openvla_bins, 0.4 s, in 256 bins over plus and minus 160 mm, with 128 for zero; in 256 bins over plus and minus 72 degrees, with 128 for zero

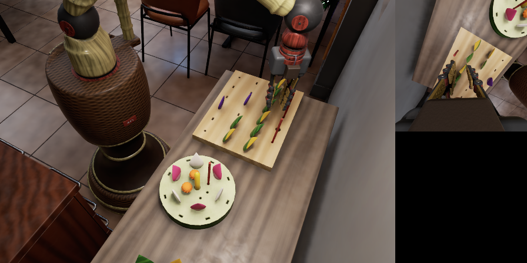R 236 -91 845, 1 61 79, -100 4 -1, 29. Base. Camera 1640, -1 -60 -80

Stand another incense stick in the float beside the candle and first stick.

175 95 157 128 128 128 55 128 128 128
